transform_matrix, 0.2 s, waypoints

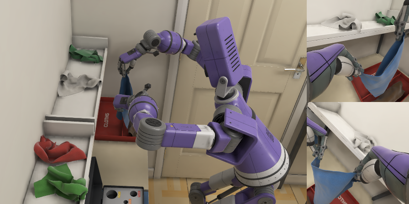R 579 -209 347, 14 9 -99, 82 54 17, 0, tips 12 45 123, 21 49 125, 1 49 127, -13 46 122. L 544 -70 267, 5 -59 -80, -100 0 -6, 0, tips 14 -50 124, 24 -52 126, 4 -51 126, -13 -47 122. Base. Camera 242 1267 1305, 10 -80 -59, -98 -19 9
right matrix: -0.550 0.824 0.138 0.579 0.835 0.542 0.093 -0.209 0.001 0.166 -0.986 0.347; gripper: 0.000; thumb: 0.012 0.045 0.123; index: 0.021 0.049 0.125; middle: 0.001 0.049 0.127; ring: -0.013 0.046 0.122
left matrix: -0.041 -0.998 0.047 0.544 -0.804 0.005 -0.594 -0.070 0.593 -0.062 -0.803 0.267; gripper: 0.000; thumb: 0.014 -0.050 0.124; index: 0.024 -0.052 0.126; middle: 0.004 -0.051 0.126; ring: -0.013 -0.047 0.122
base: 0.000 0.000 0.000

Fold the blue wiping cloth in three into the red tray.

right matrix: -0.475 0.868 0.146 0.582 0.880 0.468 0.080 -0.225 0.001 0.166 -0.986 0.341; thumb: 0.020 0.077 0.106; index: 0.019 0.028 0.115; middle: 0.006 0.037 0.120
left matrix: -0.050 -0.997 0.060 0.546 -0.842 0.010 -0.540 -0.079 0.538 -0.078 -0.840 0.272; thumb: 0.018 -0.077 0.110; index: 0.019 -0.034 0.118; middle: 0.005 -0.041 0.120
